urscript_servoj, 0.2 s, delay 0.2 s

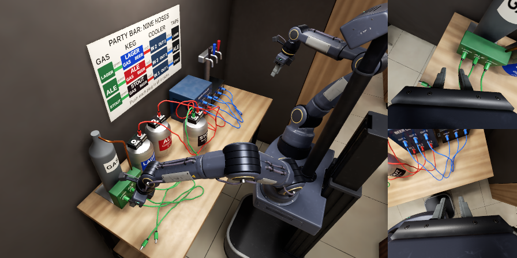R joints 44 -30 22 108 -4 78 -13, 276 -332 1163, 25 -5 -97, -21 -98 0, 31. L joints 43 31 17 84 -35 33 9, 546 516 924, 43 15 -89, 35 -94 1, 31. Torso joints 500. Base. Camera 106 814 1759, 36 -64 -68, -86 -50 1
servoj([0.7607, -0.5315, 0.3811, 1.8816, -0.0739, 1.3630, -0.2268]) # right
rq_move(184) # right
servoj([0.7488, 0.5463, 0.2986, 1.4611, -0.6151, 0.5676, 0.1609]) # left
rq_move(184) # left
set_torso([0.500])
set_base([0.000, 0.000, 0.0000])

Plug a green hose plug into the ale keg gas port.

servoj([0.6406, 0.4768, 0.1225, 1.5133, -0.6593, 0.5990, 0.5037]) # left
set_base([0.000, 0.000, -0.0002])
